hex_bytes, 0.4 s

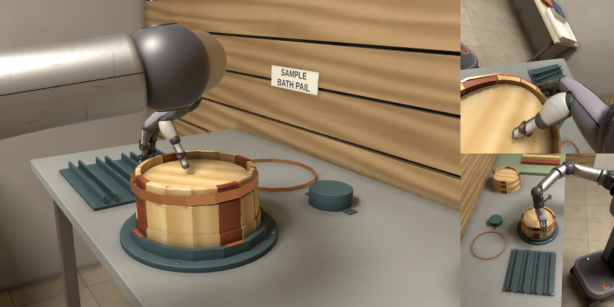R -120 265 818, 10 99 -7, -82 12 56, 81, tips 13 -11 103, 18 90 104, 3 91 105, -11 90 102. Base. Camera 380, 0 29 96, 100 0 0

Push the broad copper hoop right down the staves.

7F37A88298987F07F6000800800800800800800800800800800800800800800800
